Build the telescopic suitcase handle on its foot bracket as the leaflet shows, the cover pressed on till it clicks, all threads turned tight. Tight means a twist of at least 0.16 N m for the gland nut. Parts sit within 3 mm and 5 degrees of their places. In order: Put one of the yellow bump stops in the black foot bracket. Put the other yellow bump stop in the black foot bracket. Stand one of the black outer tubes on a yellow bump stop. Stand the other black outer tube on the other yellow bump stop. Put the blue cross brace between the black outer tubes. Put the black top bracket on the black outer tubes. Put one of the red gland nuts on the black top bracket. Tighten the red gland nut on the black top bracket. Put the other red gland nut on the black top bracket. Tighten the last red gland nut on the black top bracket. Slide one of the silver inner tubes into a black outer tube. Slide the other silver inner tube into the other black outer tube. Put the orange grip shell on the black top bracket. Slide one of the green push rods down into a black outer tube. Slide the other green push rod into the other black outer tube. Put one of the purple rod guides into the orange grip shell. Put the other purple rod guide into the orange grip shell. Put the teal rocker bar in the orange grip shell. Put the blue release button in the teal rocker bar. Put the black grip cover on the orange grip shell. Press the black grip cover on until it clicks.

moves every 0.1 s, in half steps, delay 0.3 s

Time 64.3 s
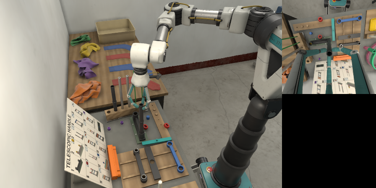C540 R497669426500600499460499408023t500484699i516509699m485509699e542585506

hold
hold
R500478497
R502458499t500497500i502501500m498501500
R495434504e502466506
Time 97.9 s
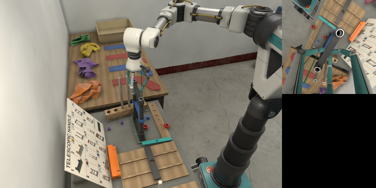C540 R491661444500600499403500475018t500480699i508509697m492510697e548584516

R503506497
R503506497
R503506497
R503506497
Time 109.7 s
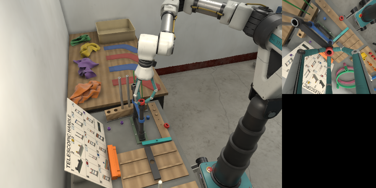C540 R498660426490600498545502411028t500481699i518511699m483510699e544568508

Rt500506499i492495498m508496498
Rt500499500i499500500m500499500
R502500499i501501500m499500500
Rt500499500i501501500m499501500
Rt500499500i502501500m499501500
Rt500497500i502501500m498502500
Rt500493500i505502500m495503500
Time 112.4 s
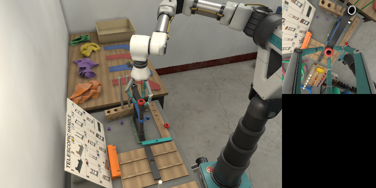C540 R497660426500600500596500529045t500471699i525514699m475515699e542569504

R502498499500448500500
hold
hold
Rt500504500i496498500m503498500
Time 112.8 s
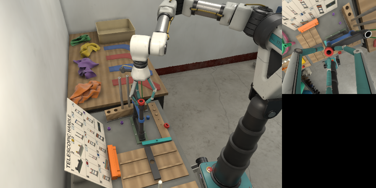C540 R497660426500600500562500579045t500471699i525514699m475515699e542570504

hold
Rm503498500
Rt500504501i496498501m503498501
Rm503498501
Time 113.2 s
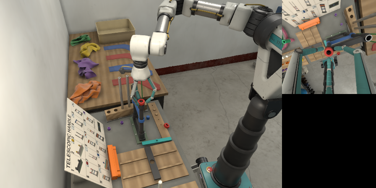C540 R497660426500600500558500582041t500474699i523513699m476514699e542571504

Rt500503500i497498500m504498500
Rt500505499i494496498m506496498
Rt500510497i487492496m513493496
R503498497500524500500t500513496i484491494m516491494e501496502
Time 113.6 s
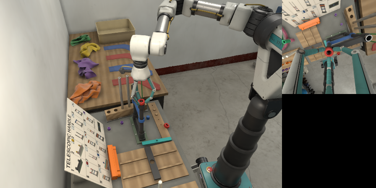C540 R497660426500600500558500581032t500478700i519511700m480512700e542571504

R503498497500568500500t500510497i486492495m514492495
R503498497500606500500t500508498i488494496m512493496e501494502
R503498497500624500500t500507498i488495496m510493496
R503498497500630500500m510493497e501496502
R503498497500630500500i488496497
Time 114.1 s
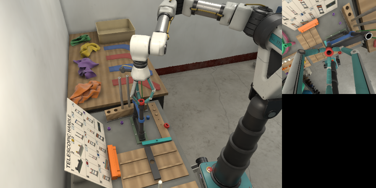C540 R497660426500600500570500571028t500480699i518509699m482511699e542570504

R503498497500630500500e500492497
R503498497500630500500t500508498i488495496m511492496
R503498497500632500500
R503498497500632500500e501496502
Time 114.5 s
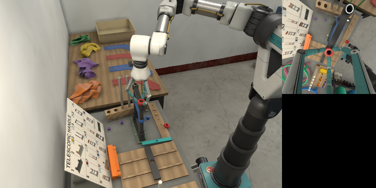C540 R497660426500600500600500500028t500480699i518510699m481511699e542569504

R502498499500632500500
R502498499500630500500e501494502
R503498497500630500500
R503498497500630500500e500490497
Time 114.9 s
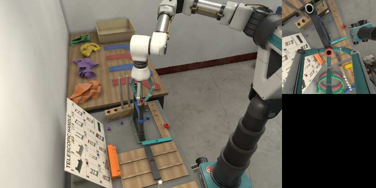C540 R497660426500600500568500427028t500480699i518510699m481511699e542568504

R503498497500630500500i488496496m511493496
R502498499500632500500
R502498499500632500500e501498502
R502498499500632500500i487495496m512492496
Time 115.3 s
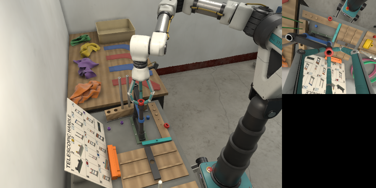C540 R497660426500600500494500400028t500480699i518510699m481511699e542567503

R503498497501630502500e500490497
R503498497501630502500t500509498m513492496
R503498497500630500500
R503498500498632501500e503496503
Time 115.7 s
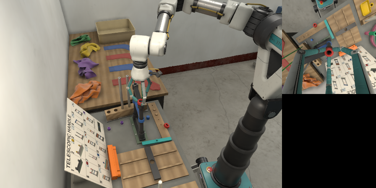C540 R497660426500600500423500437028t500480699i517510699m481511699e542566503

R503498500498632501500t500507497i488495496m511493496
R502498499500630500500t500506498i489496497m510494497e502488499
R503498497500630500500i490497497
R502498496500630500500t500509498i486495496m514491495
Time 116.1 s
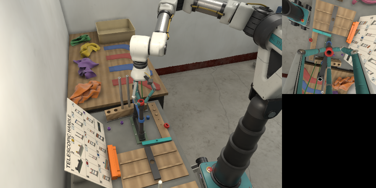C540 R497661426500600500401500513028t500481699i517510699m481511699e542564502

R503498497500606500500t500511497i484493495m516490494e502492499
R503498497500564500500i483493495
Rt500510497i484493495m515491495
Rt500509497i485494495
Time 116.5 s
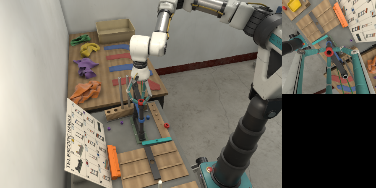C540 R497661426500600500442500581028t500480699i517510699m481511699e542563502

R502498499
Rm514492495
Rt500504499i493497498m507496498
Rt500500501i500500501m501500500
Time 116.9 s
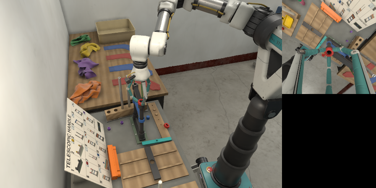C540 R497661426500600500466500594028t500481699i517510699m481511699e542561501

Rt500499500i501500500m499500500
Rt500499500i501501500m499501500
Rt500498499i501501499m498501499
Rt500498500i502502500m498501500
Rt500494500i505503500m495503500
Ri505503500m497502500
Rt500496500m498501500
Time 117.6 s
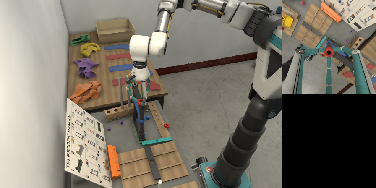C540 R497661426500600500466500594034t500478699i519512699m479512699e542561501

hold
R503498497500476500500
R503498497500434500500
R503498497500396500500t500499500
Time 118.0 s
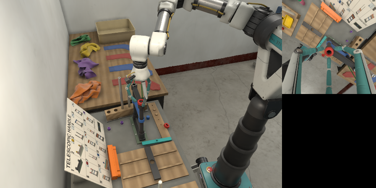C540 R497661426500600500466500594044t500472699i525515699m475514699e542561501

R502496499501378502500e501512507
R503498500501372502500
R503498497500372500500e501506504
R503498497500372500500
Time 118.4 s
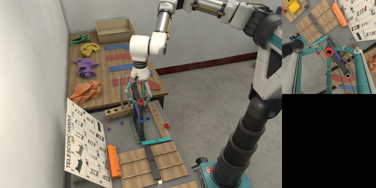C540 R497661426500600500430500571045t500471699i525515699m475514699e542563502

R503496497500372500500
R502496499500372500500e500508503
R502498499502372499500
R503498497503372500500
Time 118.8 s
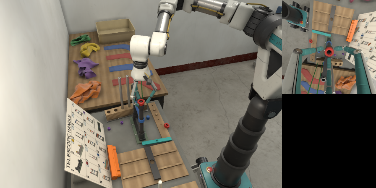C540 R497661426500600500400500499045t500471699i525515699m475514699e542564502

R503500497501372502500e500510503
R503498497500372500500
R502496499500372500500
R503496497500372500500e501506504
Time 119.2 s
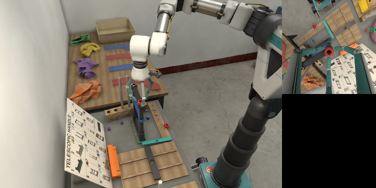C540 R497661426500600500431500427045t500471699i525515699m475514699e542566503

R503498497500372500500
R503498497500372500500
R503498497501372502500e501508504
R502498499501372502500
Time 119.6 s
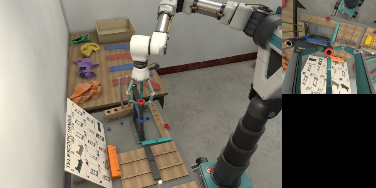C540 R497660426500600500504500400045t500471699i525515699m475514699e542567503

R502498499501372502500e500502500
R503498497502372499500
R503498497502372499500
R503498497500372500500e501508504
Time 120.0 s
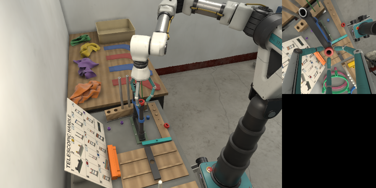C540 R497661426499600500575500434045t500471699i525515699m475514699e542568504

R502498499500372500500
R502496499500372500500
R503498497500372500500e502506506
R503498497500394500500
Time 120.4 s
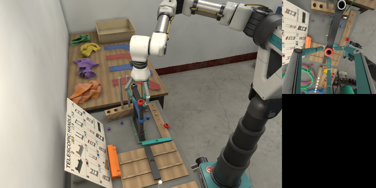C540 R497661426500600500600500508045t500471699i525515699m475514699e542569504

R503498497500438500500
hold
hold
Rt500504500i497497500m504498500
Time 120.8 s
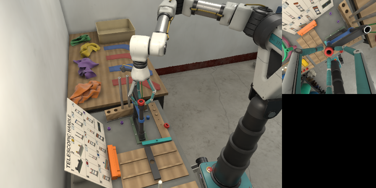C540 R497661426500600500570500572045t500471699i525515699m475514699e542570504

Rt500509500
Rt500504500i497498500m504498500
Rt500504500i496498500m504498500
hold
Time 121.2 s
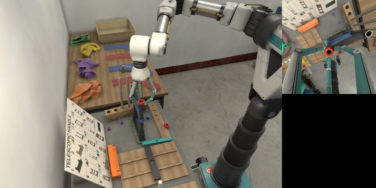C540 R497661426500600500566500575040t500474699i523513699m477513699e542570504

Rt500500501i499500500m501499500
Rt500505499i493496498m508495498
Rt500511496i486492495m515491495
Rt500514495i482490493m518489493
Ri483490494
R502498499501524502500
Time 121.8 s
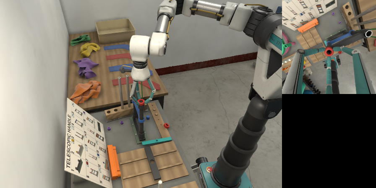C540 R497661426500600500566500575031t500478699i519511699m482511699e542570504

R502498499501566502500e503494503
R504498499500604500500
R503498497498624501500
R503498497498630501500e501496502
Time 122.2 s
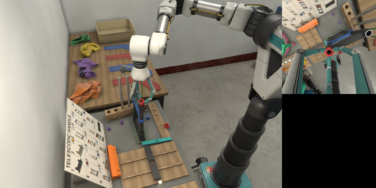C540 R497661426500600500569500573028t500480698i518510698m483510699e542570504

R503498497500632500500t500507498i488496497m510492496
R503498497500630500500
R503498497500630500500e501496502
R502498499500630500500
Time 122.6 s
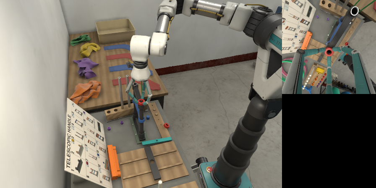C540 R497661426499600500599501511028t500480698i518510698m483511699e542569504

R502498499500632500500
R503498497500632500500e501498502
R503498497500632500500t500508498i488494496m512492496
R503498497500630500500e500490497
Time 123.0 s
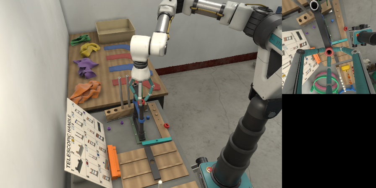C540 R497661426499600500576500435029t500480698i518510699m482510699e542568504

R503498497500630500500t500509498i487494496m513491495
R502498499500630500500
R502498499500632500500e503494503
R502498499500632500500i486494496
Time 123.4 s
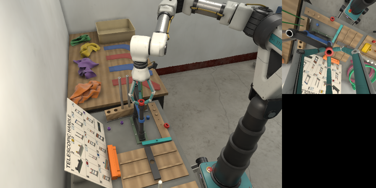C540 R497661426500600500504500400028t500480698i518510699m482510699e542567503

R503498497500630500500
R503498497500630500500e501496502
R502498499501630502500m514493496
R502498499501632502500e502488499
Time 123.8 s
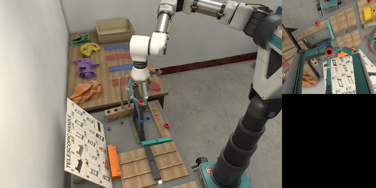C540 R497661426500600500430500429028t500480699i519510699m482509699e542566503

R503498497501632502500
R503498497500632500500
R503498497498630501500e502490499
R502498499498630501500
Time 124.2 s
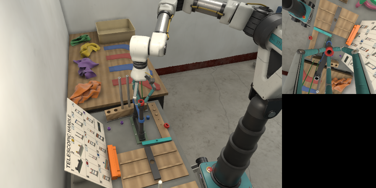C540 R497661426500600500400500502028t500480699i519510699m482510699e542565502

R502498499500630500500
R503498497500606500500
R503498497500564500500t500508498i485495495m514493495
hold
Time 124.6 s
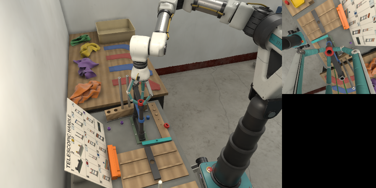C540 R497661426500600500433500575028t500480699i519510699m483510699e542563502

hold
hold
hold
Rt500504499i492497498m507497498
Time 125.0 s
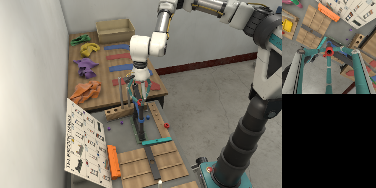C540 R497661426500600500475500597028t500480699i519511699m483510699e542562502

Rt500499500i500500501m500500501
Ri501500500m499500500
Rt500498500i501501500m499500500
Rt500498500i501501499m498501499
Rt500498500i502502500
Rt500495500i504503500m495503500
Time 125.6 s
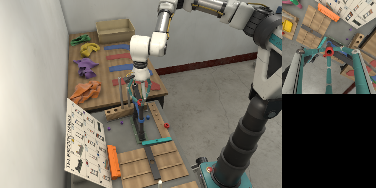C540 R497661426500600500476500597032t500479699i521511699m481511700e542562502

Rt500495500m495503500
hold
Rt500498500
R502496499501478502500t500499501
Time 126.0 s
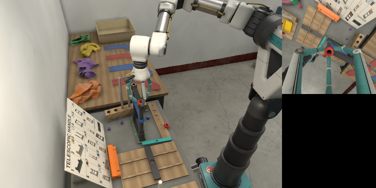C540 R497661426500600500476500597040t500474699i524514699m477513699e542563502

R502496499501438502500e500500500
R503498497500402500500
R503498497502384499500
R503498497502380499500e500508503
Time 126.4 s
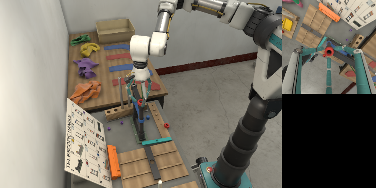C540 R497661426500600500468500595045t500471699i525514699m475514699e542563502

R502498499500380500500
R502498499500380500500
R502498499500380500500e501508504
R502498499500378500500
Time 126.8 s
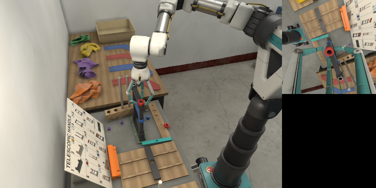C540 R497661426500600500414500551045t500471700i525514699m475514699e542564502

R503498497500378500500
R503496497500378500500e500508503
R504498499501380502500
R503498497501380502500
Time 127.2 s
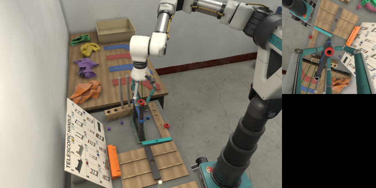C540 R497661426500600500402500478045t500471700i525514699m475514699e542565502

R503498497500380500500e500508503
R502498499502380499500
R502496499500380500500
R503498497500378500500e501508504
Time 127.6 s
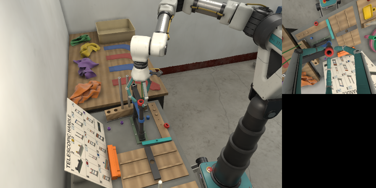C540 R497661426499600500444500417045t500471700i525514699m475514699e542566503

R503498497500378500500
R503498497501378502500
R503498497501380502500e501508504
R502498499501380502500
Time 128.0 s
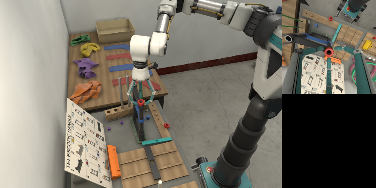C540 R497661426500600500516500401045t500471700i525514699m475514699e542567504

R502498499500380500500e500500500
R503498497500380500500
R503496497500380500500
R503496497501378502500
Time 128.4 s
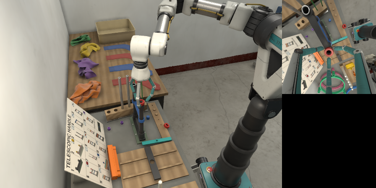C540 R497661426499600500580500440045t500471700i525514699m475514699e542569504

R502498499501378502500e501508504
R503498497500402500500
R503498497500442500500
hold
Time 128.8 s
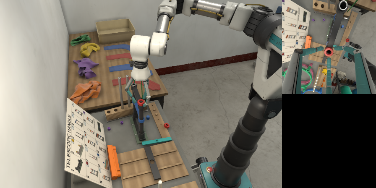C540 R497661426499600500599501511045t500471700i525514699m475514699e542570504

hold
Rt500505500i497498501m504498501
hold
Rt500506500i496498500m504498500
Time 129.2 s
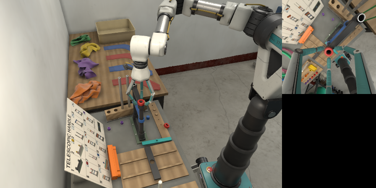C540 R497661426500600500590500544045t500471700i525514699m475514699e542570504

Rt500504500i495497500m505498500
Rt500504498i494497498m506497498
Rt500501500i498499500m502499500
R502498499500524500500t500505499i495497498m505497498
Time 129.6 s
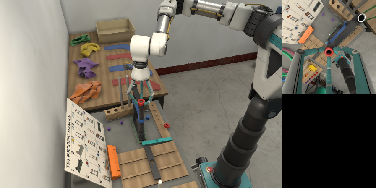C540 R497661426500600500590501544035t500477700i521512700m479512700e542570504

R502498499500568500500t500510497i488493496m512493496e501498502
R503498497500606500500t500515495i481489493m519489493
R503498497500626500500i481491494e499492496
R503498497500630500500i479491493m518488493
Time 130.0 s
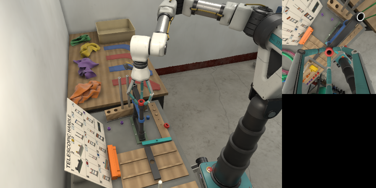C540 R497661426500600500593501536030t500480699i520511699m482511699e542570504

R503498497500630500500m517487493
R503498497500630500500i480492493e501496502
R503498497500632500500m518488494
R503498497500632500500e499492496
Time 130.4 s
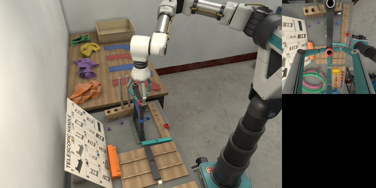C540 R497661426499600500592500462027t500481698i519510699m483511699e542569504

R503498497500632500500t500512497i481492494m518490494
R502498499500630500500
R502498499500630500500e501496502
R502498499500630500500t500511497i483493494m517490494
